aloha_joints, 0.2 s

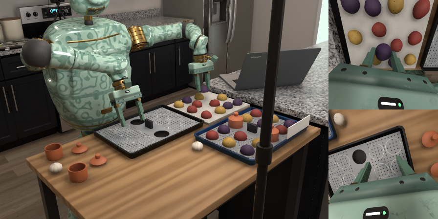R joints 116 23 -111 121 -136 89 -101, 465 -72 90, 42 -3 -91, -7 -100 0, 72. L joints 128 87 -121 127 113 -94 57, 398 384 88, 18 -3 -98, -20 -98 -1, 43. Torso joints 299. Base. Camera 1385 -700 596, -70 60 -39, 66 75 -3
[2.238, 1.512, -2.116, 2.217, 1.969, -1.639, 1.002, 0.39, 2.020, 0.406, -1.940, 2.107, -2.367, 1.558, -1.762, 0.65, 0.299, 0.000, 0.000, 0.000]

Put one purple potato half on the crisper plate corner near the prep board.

[2.228, 1.335, -2.146, 2.198, 1.950, -1.542, 1.150, 0.37, 2.020, 0.562, -1.958, 2.080, -2.273, 1.512, -1.895, 0.65, 0.299, 0.000, 0.000, 0.000]
